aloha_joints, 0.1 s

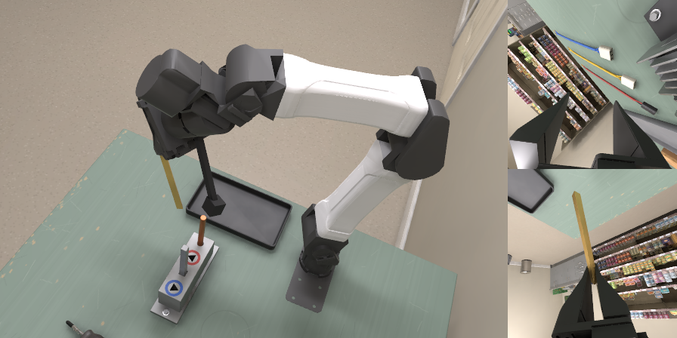R joints 22 -15 100 60 120 39, 361 -247 229, 65 -28 -71, 44 90 5, 11. L joints -40 -43 151 30 43 7, 285 322 115, 83 -26 -50, -12 78 -61, 75. Camera 132 216 845, 11 -62 -78, -93 -34 15
[-0.703, -0.755, 2.630, 0.515, 0.749, 0.115, 1.00, 0.376, -0.254, 1.740, 1.045, 2.095, 0.685, 0.14]

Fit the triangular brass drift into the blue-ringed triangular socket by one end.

[-0.703, -0.755, 2.630, 0.515, 0.749, 0.115, 1.00, 0.604, -0.352, 1.829, 0.959, 2.258, 0.685, 0.01]
